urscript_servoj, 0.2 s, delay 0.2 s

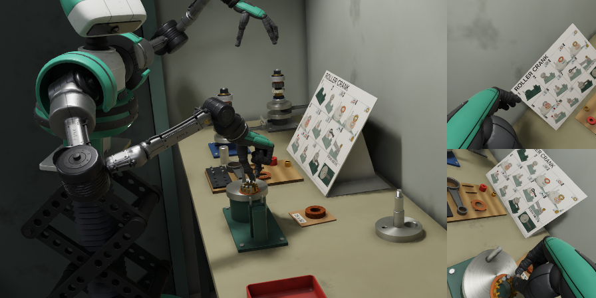R joints 36 63 -25 116 77 -67 -10, 483 -219 132, 2 3 -100, 70 72 3, 0, tips 15 37 124, 16 55 125, 7 45 63, -10 43 56, -22 42 51. L joints 105 71 -60 112 82 -94 38, 480 294 384, 0 -1 -100, -100 1 0, 96, tips 15 12 123, 21 -106 124, 4 -106 125, -13 -107 122, -28 -104 102. Torso joints 228. Base. Camera 581 -1564 660, -12 94 -32, 99 10 -8
servoj([0.6283, 1.0922, -0.4393, 2.0297, 1.3453, -1.1660, -0.1750]) # right
rq_move(255) # right
set_thumb([0.015, 0.037, 0.124]) # right
set_index([0.016, 0.055, 0.125]) # right
set_middle([0.007, 0.045, 0.063]) # right
set_ring([-0.010, 0.043, 0.056]) # right
set_little([-0.022, 0.042, 0.051]) # right
servoj([1.8333, 1.2402, -1.0421, 1.9491, 1.4346, -1.6428, 0.6564]) # left
rq_move(0) # left
set_thumb([0.015, 0.012, 0.123]) # left
set_index([0.021, -0.106, 0.124]) # left
set_middle([0.004, -0.106, 0.125]) # left
set_ring([-0.013, -0.107, 0.122]) # left
set_little([-0.028, -0.104, 0.102]) # left
set_torso([0.228])
set_base([0.000, 0.000, 0.0000])

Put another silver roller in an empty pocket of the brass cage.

servoj([0.6113, 1.0911, -0.4448, 2.0267, 1.3348, -1.1477, -0.1811]) # right
rq_move(254) # right
set_thumb([0.017, 0.045, 0.122]) # right
set_index([0.017, 0.047, 0.123]) # right
set_base([0.000, 0.000, -0.0004])
